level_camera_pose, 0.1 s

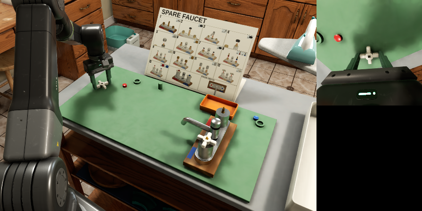R -241 688 924, 0 100 0, -81 0 -59, 57. Base. Camera 715, 0 66 75, 100 0 0
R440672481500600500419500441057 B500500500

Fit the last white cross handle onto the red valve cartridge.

R442671480500600500420500441047
